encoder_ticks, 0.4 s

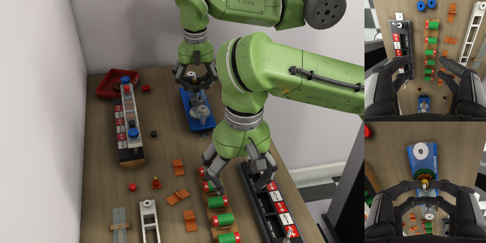R joints 4 -14 29 88 134 129 -46, 427 -223 88, 0 0 -100, -100 9 0, 9, tips 18 -13 130, 18 12 130, -18 6 129, -18 -6 129. L joints -5 -22 50 82 125 142 -50, 426 165 150, 0 0 -100, 100 0 0, 55, tips 18 36 146, 18 -36 146, -18 -36 147, -18 36 146. Torso joints 834. Base. Camera 587 585 683, -11 -74 -66, -98 17 -3
2097,1891,2382,3046,3567,3521,1530,9,18,-13,130,18,12,130,-18,6,129,-18,-6,129,1986,1794,2621,2977,3467,3660,1481,55,18,36,146,18,-36,146,-18,-36,147,-18,36,146,834,0,0,2048

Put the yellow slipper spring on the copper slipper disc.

2097,1891,2382,3046,3567,3521,1530,25,18,-24,131,18,22,130,-18,20,130,-18,-20,130,1986,1794,2621,2977,3467,3660,1481,56,18,35,146,18,-36,147,-18,-36,147,-18,36,147,834,0,0,2048
